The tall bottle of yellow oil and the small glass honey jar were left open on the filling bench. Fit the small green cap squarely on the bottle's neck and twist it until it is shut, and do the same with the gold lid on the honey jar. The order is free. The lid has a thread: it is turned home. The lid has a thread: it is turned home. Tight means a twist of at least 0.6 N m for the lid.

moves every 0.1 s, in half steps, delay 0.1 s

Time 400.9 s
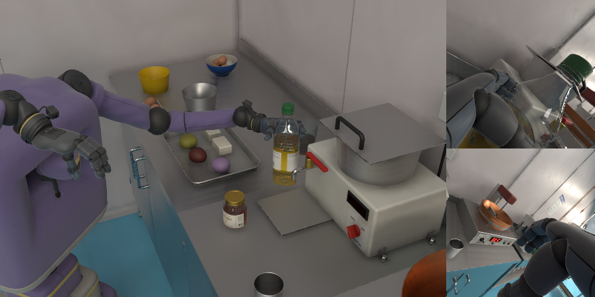C533 R428644450537591480580458457067t517499606i526581607m507581607e348610406 L542705576521504402402504479082t519527595i526397600m507397600e437706610

Li500497497
Lt497499501i500501500
Lt499499500
L496496498
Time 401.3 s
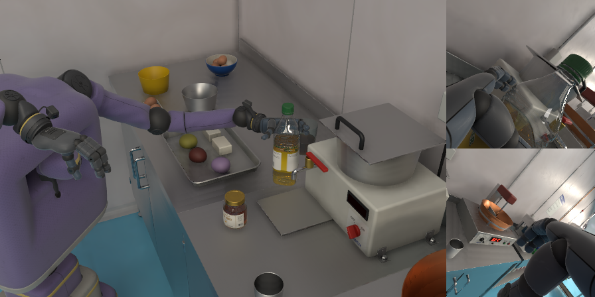C533 R428644450537591480580458457067t517499606i526581607m507581607e348610406 L542705576521504402402504479082t517528594i526391595m507391595e437706610

hold
hold
L496496500
L494496499
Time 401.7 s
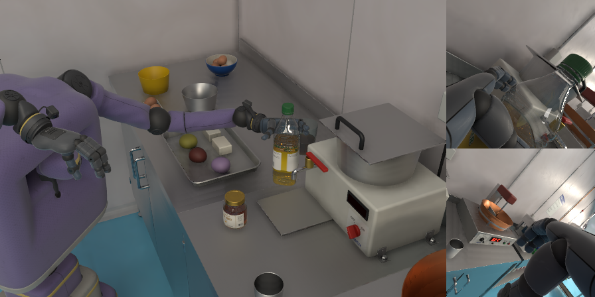C533 R428644450537591480580458457067t517499606i526581607m507581607e348610406 L542705576521504402402504479082t517528594i526391596m507391596e436706610

hold
hold
hold
L495494502
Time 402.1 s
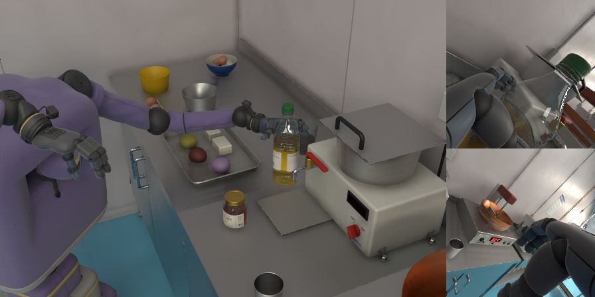C533 R428644450537591480580458457067t517499606i526581607m507581607e348610406 L542705576521504402402504479082t517527594i526391596m507391596e436707610

L492490512
L490488526e498488519
L486484544
L483482560
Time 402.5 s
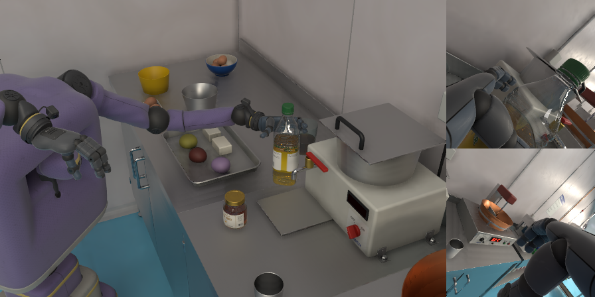C533 R428644450537591480580458457067t517499606i526581607m507581607e348610406 L541704580521504402402504479082t517527594i526391596m507391596e435705615

L478480569
L479476572
L477470569
L473460558
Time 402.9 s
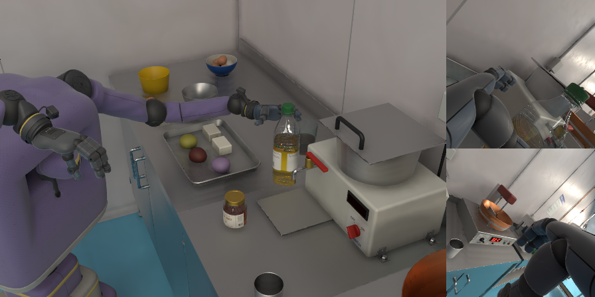C533 R428644450537591480580458457067t517499606i526581607m507581607e348610406 L537701594521504402402504479082t517527594i526391596m507391596e432703620

L466446539
L461432522
L460426505
L460428496500502500500
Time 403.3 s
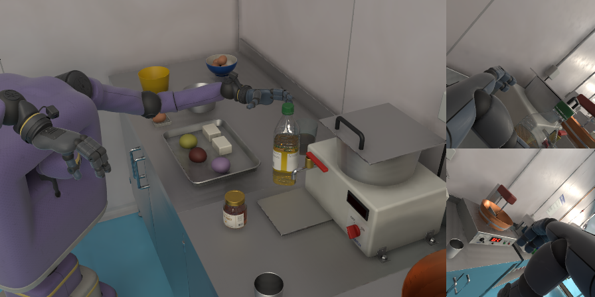C533 R428644450537591480580458457067t517499606i526581607m507581607e348610406 L530688603521504402402504479082t517527594i526391596m507391596e424699632

L469446494
L480466495e488482521
L491482496500500500500
L495492497
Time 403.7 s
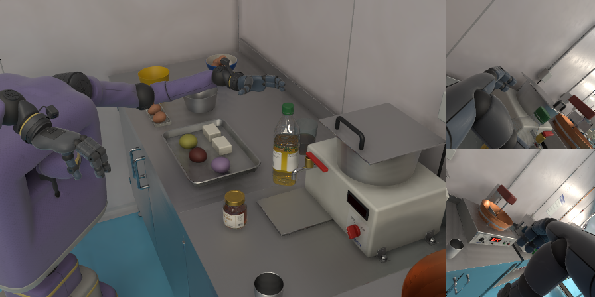C533 R428644450537591480580458457067t517499606i526581607m507581607e348610406 L525678603521504402402504479082t517527594i526391596m507391596e421695637

hold
hold
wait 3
L496498498
hold
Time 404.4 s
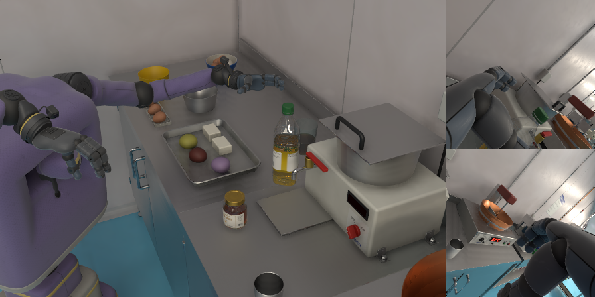C533 R428644450537591480580458457067t517499606i526581607m507581607e348610406 L525678603521504402402503479082t517527594i526391596m507391596e421695637

hold
hold
hold
hold
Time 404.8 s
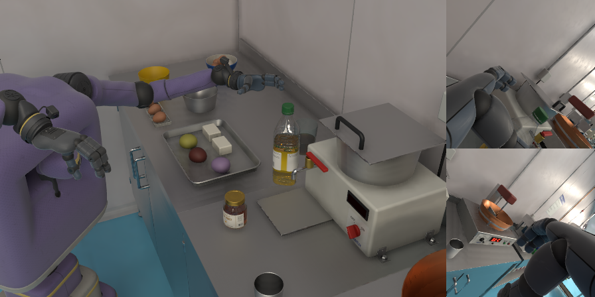C533 R428644450537591480580458457067t517499606i526581607m507581607e348610406 L525678603521504402402504479082t517527594i526391596m507391596e421695637

hold
hold
hold
hold
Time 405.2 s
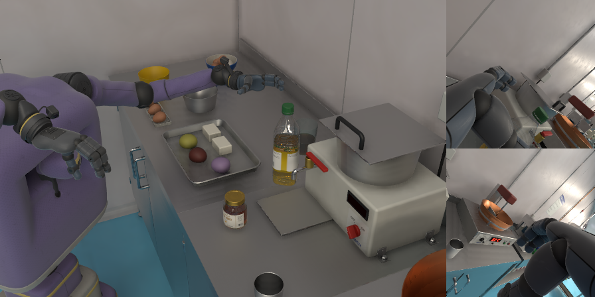C533 R428644450537591480580458457067t517499606i526581607m507581607e348610406 L525678602521504402402503479082t517527594i526391596m507391596e421695637

done
